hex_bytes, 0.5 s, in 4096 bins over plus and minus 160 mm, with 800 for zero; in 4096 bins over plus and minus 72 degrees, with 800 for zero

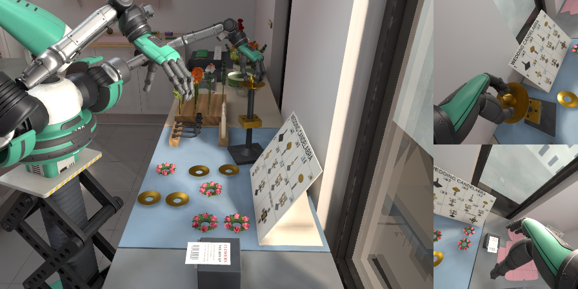R -118 273 808, -1 100 0, 94 1 -34, 96, tips 15 -12 123, 21 106 124, 4 106 125, -13 107 122, -28 104 102. L 139 400 1322, 2 100 -2, -83 3 56, 32, tips 15 -24 124, 25 -71 126, 6 -71 125, -10 -42 57, -22 -42 51. Base. Camera 743, 0 46 89, 100 -1 0

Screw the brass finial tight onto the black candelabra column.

8008008008008008000008008008008008008008008008008008008008008008008157FD8028017CA17099F7FA8117FF7F88058008007F17FA80281384A806814850800800800
